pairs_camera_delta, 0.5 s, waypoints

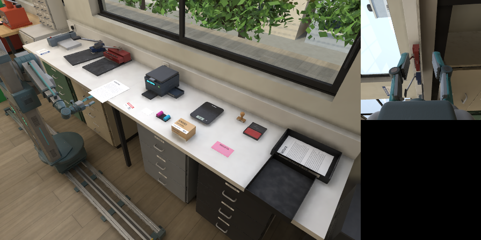R -716 -164 1869, 63 -51 59, -1 76 66, 43. Base. Camera 1101, -1 -75 -66

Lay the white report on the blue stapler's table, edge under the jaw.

position x=+20 y=-17 z=+20 rotation rx=-0.1 ry=+0.0 rz=+0.1 grip=-15
